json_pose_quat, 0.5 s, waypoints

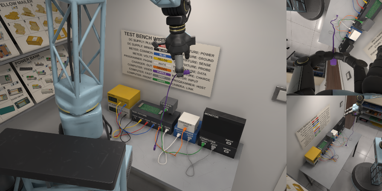R 457 -271 580, 6 -16 -98, 100 1 6, 0, tips 0 -14 158, 30 126 155, 0 7 160, -30 126 155. Base. Camera -403 -237 975, 85 12 -52, 15 -99 2
{"arm": {"position": [0.457, -0.271, 0.580], "rotation": [0.080, 0.704, 0.705, -0.036], "gripper": 0.000, "thumb": [0.000, -0.014, 0.158], "index": [0.030, 0.126, 0.155], "middle": [0.000, 0.007, 0.160], "ring": [-0.030, 0.126, 0.155]}, "base": [0.000, 0.000, 0.000]}

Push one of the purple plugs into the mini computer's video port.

{"arm": {"position": [0.450, -0.286, 0.576], "rotation": [0.083, 0.716, 0.692, -0.040], "thumb": [0.000, -0.012, 0.156], "index": [0.030, 0.126, 0.156], "middle": [0.000, 0.002, 0.157]}}
